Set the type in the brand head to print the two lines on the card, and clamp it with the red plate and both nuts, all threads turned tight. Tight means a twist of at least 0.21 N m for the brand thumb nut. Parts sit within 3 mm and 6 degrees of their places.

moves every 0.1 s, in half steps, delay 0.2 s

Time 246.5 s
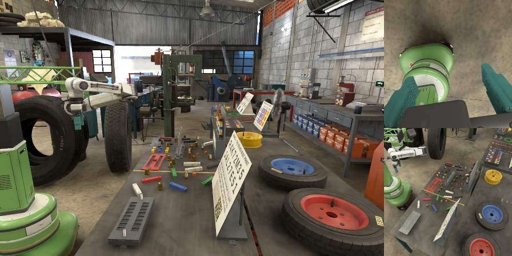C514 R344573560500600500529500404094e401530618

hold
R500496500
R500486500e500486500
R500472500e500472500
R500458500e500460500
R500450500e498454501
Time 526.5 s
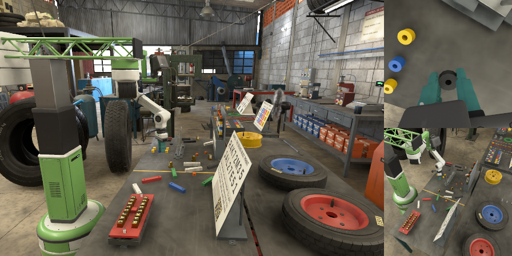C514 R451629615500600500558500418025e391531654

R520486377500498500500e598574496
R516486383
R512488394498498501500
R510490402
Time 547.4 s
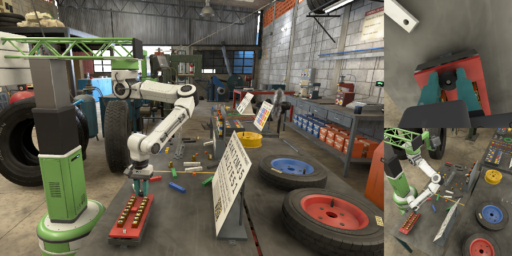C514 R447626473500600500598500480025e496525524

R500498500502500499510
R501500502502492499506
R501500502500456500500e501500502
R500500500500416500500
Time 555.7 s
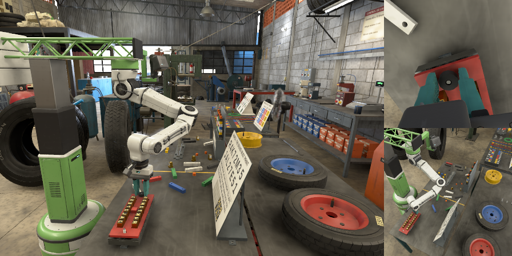C514 R447625473500600500598500480031e495550538

R505468564500452500500
R507484590500432500500
R508496612500416500500
R511502626500406500500
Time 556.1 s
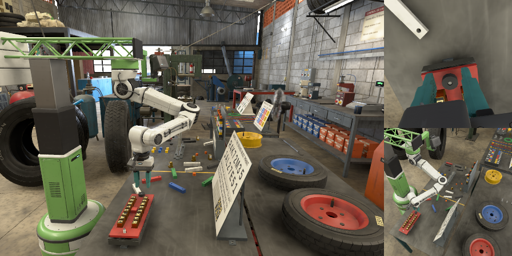C514 R448618483500600500600500506038e498550551

R512504632500402500500
R511506635501400502500
R510506633503402501500
R512506632503402501500
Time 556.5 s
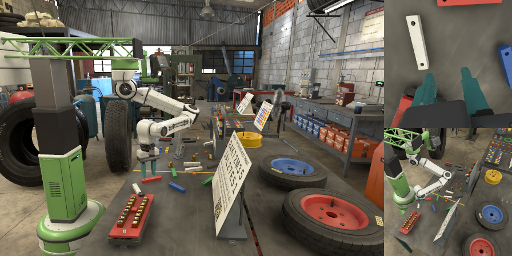C514 R450618510500600499573501569038e494557584

R512504628502406499500
R511504622502412499500
R509504609501422502500e384482640
R508504598501432502500e382476618
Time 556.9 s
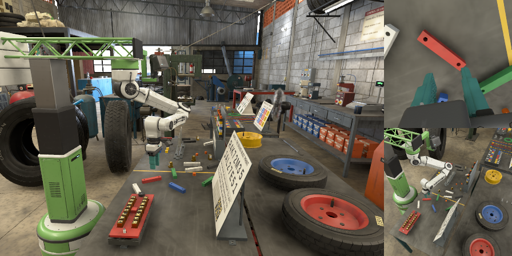C514 R452620538500600499510501600038e476557621

R507504592502436499500e381472598
R507502592502436499500e375466586
R507502595500434500500
R505504596500432500500e356466562
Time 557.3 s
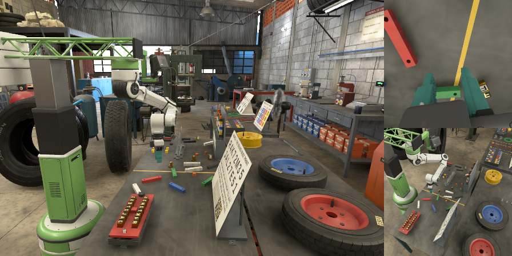C514 R454621559500600500459500591038e449551644

R505504600500428500500e340478543
R506504606500424500500e340478528
R505504614500420500500e352472512
R505504615500416500500e368478498
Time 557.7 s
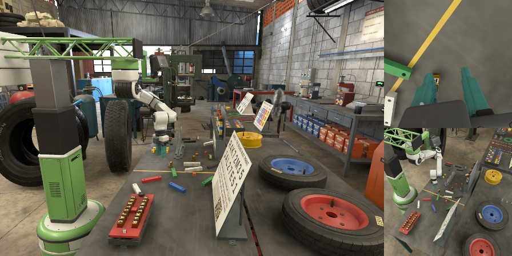C514 R455621580500600499418500558038e416545654

R506504622500412500500
R505504629500406500500
R505504633502402499500
R506504635503402501500
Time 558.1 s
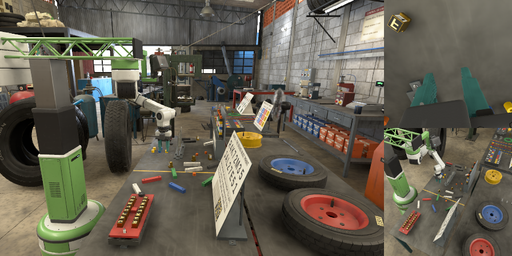C514 R457622606500600499400500497038e389541652

R506506635500402500500
R508506634500402500500
R508504634502402499500
R508504634502402499500
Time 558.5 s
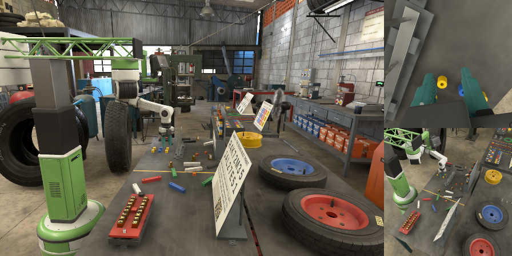C514 R458623635500600499428500430038e379544648

R508504630500404500500
R509506623500408500500
R508510612503416501500
R507514601503424501500e538508510
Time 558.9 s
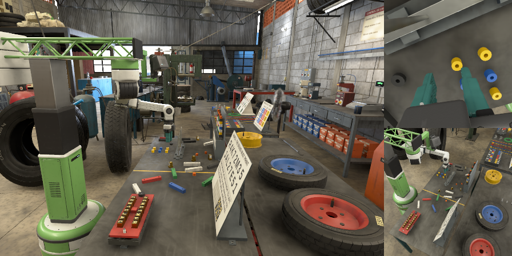C514 R460624663500600499493499400038e381549647

R508518574503444501500
R505518542502470499500
R503514516502488499500
hold
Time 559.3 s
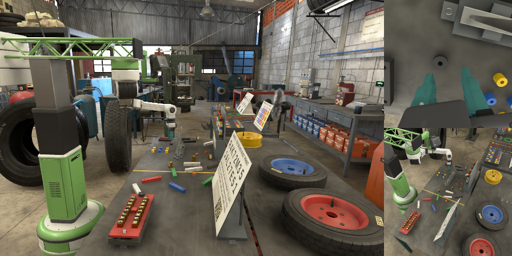C514 R460628682500600499541499409038e388551649

hold
hold
R500504500
R500520500
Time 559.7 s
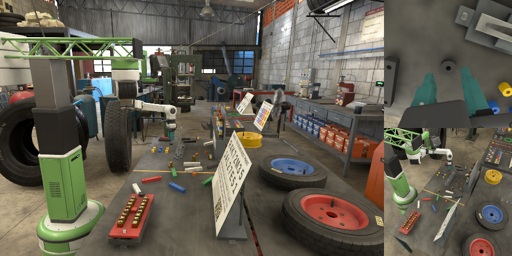C514 R461629684500600500544500410038e388552648

R502536499
R501540497
R500536500500500500462
R500526500
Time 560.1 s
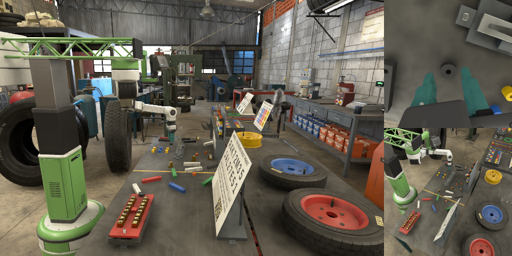C514 R461634684500600500544500410038e390555647

R500514500
hold
hold
R500500500
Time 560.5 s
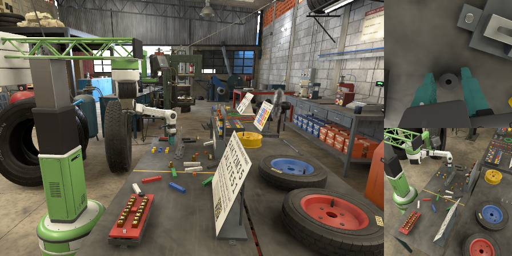C514 R461639684500600500544500410038e390557647

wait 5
R500502500
hold
hold
R500490500
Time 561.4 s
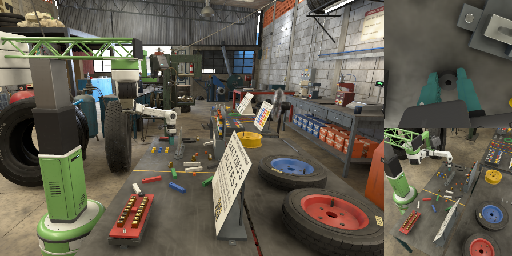C514 R461639684500600500544500410026e391557647

R501474497
R501456484
R502444463500498500500e478472506
R504448436500496500500e472474502
R505458411498494501500
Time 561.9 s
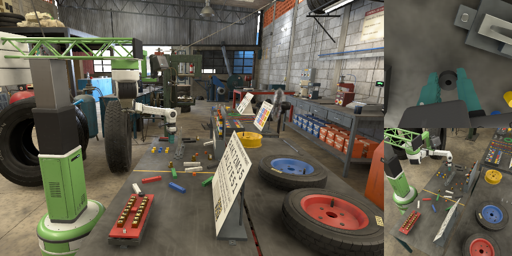C514 R461633681500600500544500410026e387553647

R508464389498494501500
R509468378500494500500
R507472369500492500500e488506493
R504474369498492501500e498508496
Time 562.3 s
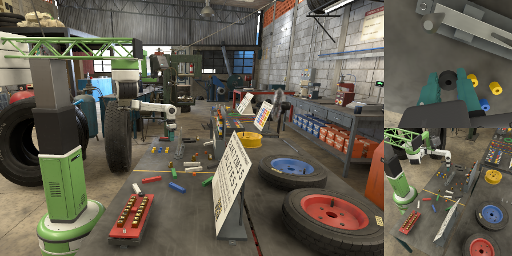C514 R463623661500600500548500412026e382552646

R504480369498492501500e509516496
R505488366498492501500e520528495
R505492364498492501500e531534496
R503496365498492501500
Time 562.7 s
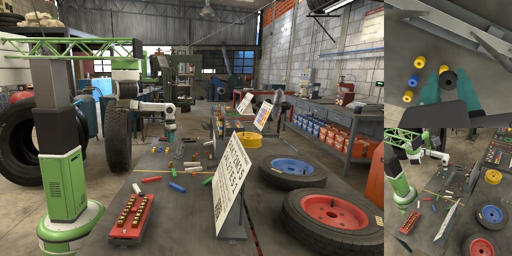C514 R464619633500600501553501415026e383556645

R501496366500492500500
R500496369500494500500e564546491
R500496373498494501500e582524504
R498496378497492499500e607498514
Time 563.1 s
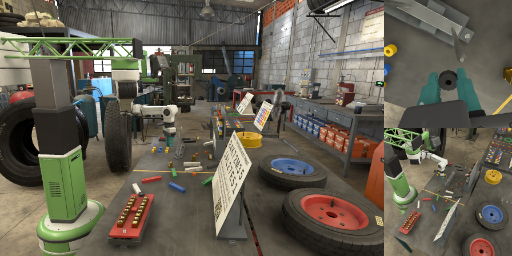C514 R464618604500600501558501418026e394565643

R497496381499492498500e630490514
R497496381498494501500e649494500
R496496384498494501500e659496480
R495498386e664494462
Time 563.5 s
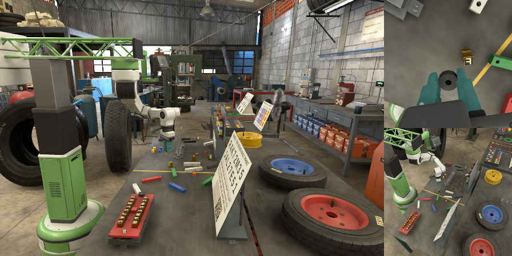C514 R464617578500600501562500421026e421565645

R494496387497504499500e663494438
R494496387498514501500e659498420
R493496390498526501500e644502403
R493496394500538500500e618512391
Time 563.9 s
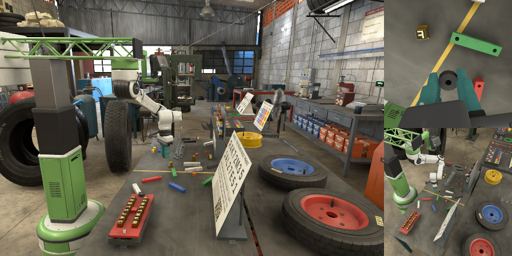C514 R463616554500600500561500421026e456564633

R490496389499544498500e597522376
R488496376497546499500e589522358
R488498372500544500500e593494349
R488496376500538500500e580478349
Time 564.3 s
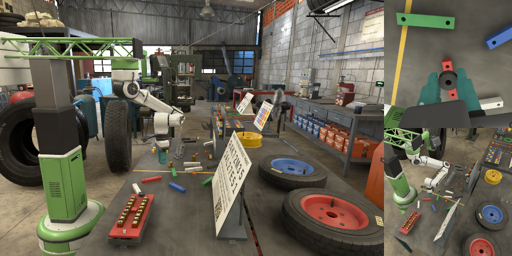C514 R461616530500600500537500407026e480568606

R488496376497530499500e552488356
R484496372498524501500e530500356
R484496368498518501500e514500357
R483496366497512499500e503496360
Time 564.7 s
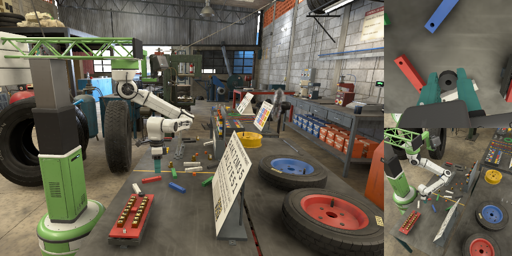C514 R458615503500600500511500401026e492565573

R482496368497508499500e492492366
R482494368e483488370
R482494368497498499500e474484375
R481496367497494499500e465482379
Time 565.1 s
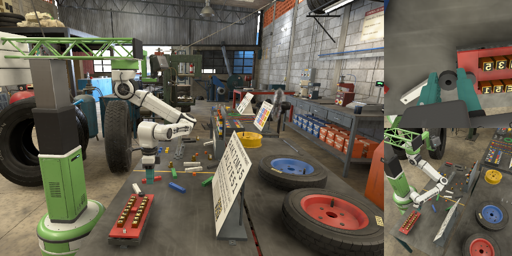C514 R454614474500600501503501400026e491564544

R481496371497482499500e458480387
R480496378497464499500e453480396
R484496390497444499500
R485496401497428499500
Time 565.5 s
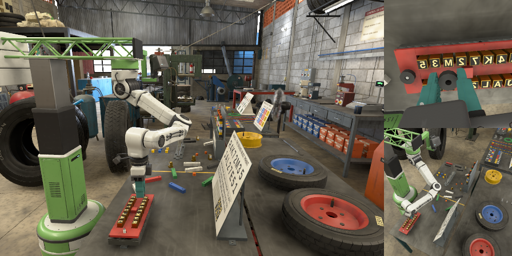C514 R449614446500600501512501401026e482559519

R486496409497418499500
R487496415499414498500
R491496431499426498500
R494496452497448499500
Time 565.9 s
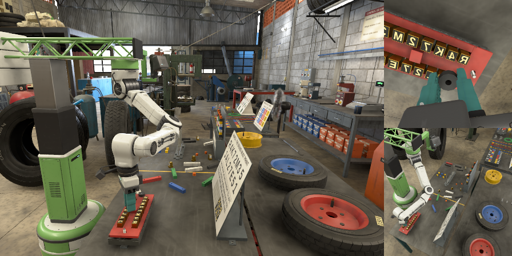C514 R445613425500600501561501421026e469557502

R502498472497470499500
R504498489
R502498499500496500500
R503498501
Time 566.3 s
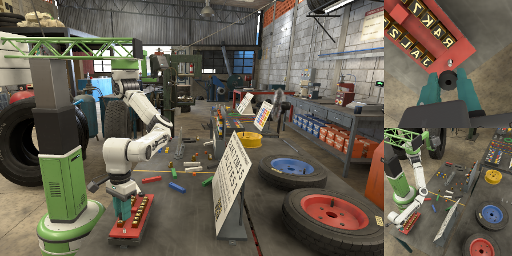C514 R444613416500600500583500445026e464556497

hold
R502510499500498500500
R503524501500494500500
R503534501500492500500
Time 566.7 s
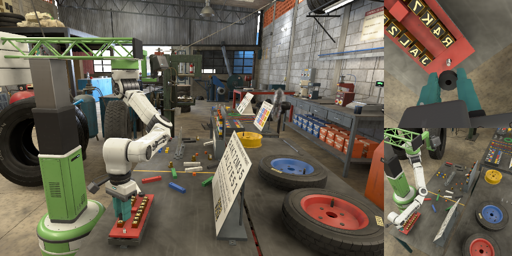C514 R444613416500600500584500446026e464556497

R502534499
R500530500
R500522500
R500514500
